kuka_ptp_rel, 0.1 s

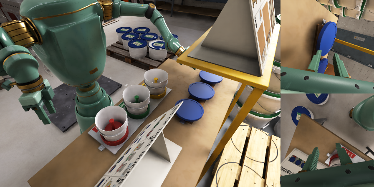R joints 116 80 -106 131 122 -110 40, 371 -360 1017, 9 -9 -99, -71 69 -13, 46. L joints 79 65 -104 88 -3 -27 22, 635 426 907, 89 0 -45, 45 1 89, 32. Torso joints 327. Base. Camera 856 -422 1432, -46 57 -68, 80 60 -4

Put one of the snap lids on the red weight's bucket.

L: PTP_REL {A1 -1.01, A2 -0.06, A3 0.92, A4 -0.88, A5 -1.76, A6 0.57, A7 0.98}
